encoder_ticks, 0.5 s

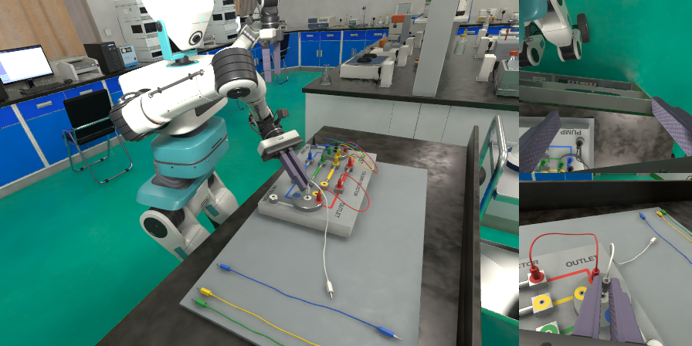R joints 112 1 -123 114 -110 99 151, 469 -130 106, 63 -53 -57, -64 -77 0, 11. L joints 158 73 -112 123 -49 115 -124, 260 320 305, 0 0 -100, 0 100 0, 128. Torso joints 304. Base. Camera 583 -778 558, -31 79 -52, 95 31 -8
3326,2062,644,3349,797,3179,3767,11,3841,2878,776,3449,1494,3355,636,128,304,0,0,2048

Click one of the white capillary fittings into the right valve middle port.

3310,2058,633,3345,785,3173,3776,0,3841,2878,776,3448,1493,3354,636,128,304,0,0,2048
